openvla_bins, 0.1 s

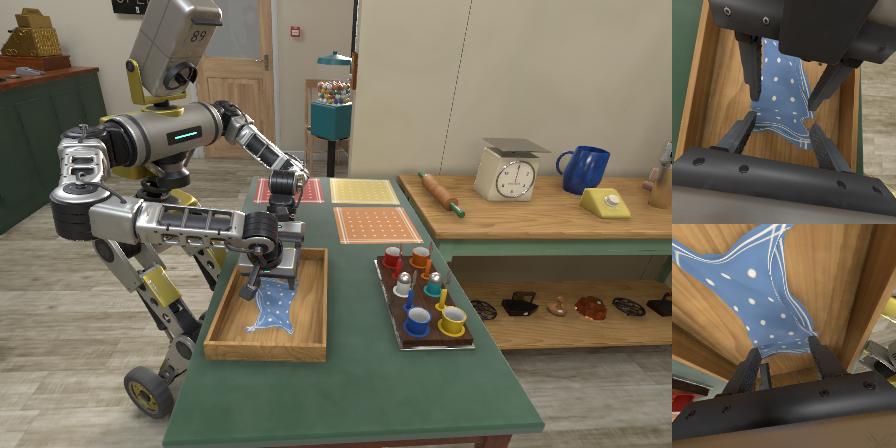R -138 133 820, -1 56 83, -100 -6 2, 67. L -140 112 858, -8 100 -1, -99 -8 6, 74. Base. Camera 543, 4 -89 -46

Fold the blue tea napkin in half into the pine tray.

128 130 129 128 128 128 154 128 130 129 128 128 128 173 128 128 128
